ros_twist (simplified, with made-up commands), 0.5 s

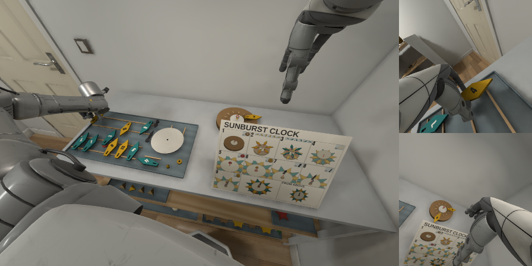R 449 3 1325, 0 0 -100, 100 0 0, 104, tips 9 -10 133, 25 112 135, 7 113 135, -11 113 131. L 413 837 893, 0 1 -100, 24 -97 -1, 14, tips 16 -29 122, 18 -72 124, 7 -47 76, -11 -43 68. Base. Head 26 49. Camera 125 38 1478, 59 28 -76, 44 -90 0

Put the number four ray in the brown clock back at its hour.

right_twist: {linear: {x: 0.000, y: -0.001, z: 0.000}, angular: {x: 0.00, y: 0.00, z: 0.00}}
right_gripper: {position: 0.104}
right_thumb: {thumb_x: 0.000, thumb_y: 0.000, thumb_z: 0.000}
right_index: {index_x: 0.000, index_y: 0.000, index_z: 0.000}
right_middle: {middle_x: 0.000, middle_y: 0.000, middle_z: 0.000}
right_ring: {ring_x: 0.000, ring_y: 0.000, ring_z: 0.000}
left_twist: {linear: {x: 0.028, y: -0.071, z: 0.263}, angular: {x: -0.01, y: -0.02, z: -0.17}}
left_gripper: {position: 0.000}
left_thumb: {thumb_x: 0.000, thumb_y: 0.000, thumb_z: 0.000}
left_index: {index_x: 0.000, index_y: 0.000, index_z: 0.000}
left_middle: {middle_x: 0.000, middle_y: 0.000, middle_z: -0.008}
left_ring: {ring_x: 0.000, ring_y: -0.002, ring_z: -0.008}
cmd_vel: {linear: {x: 0.000, y: 0.000}, angular: {z: 0.000}}
head: {pan: 0.00, tilt: 0.00}
